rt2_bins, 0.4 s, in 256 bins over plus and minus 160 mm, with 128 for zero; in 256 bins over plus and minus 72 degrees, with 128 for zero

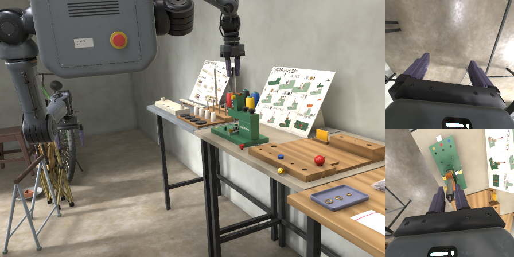R 346 -514 1082, 0 0 -100, 5 -100 0, 26. L 469 221 821, 0 0 -100, 0 100 0, 94. Base. Camera -1126 -71 1268, 95 -16 -26, -19 -98 -7

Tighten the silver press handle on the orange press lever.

0 128 128 128 128 128 211 184 128 128 128 128 128 128 0 128 128 128
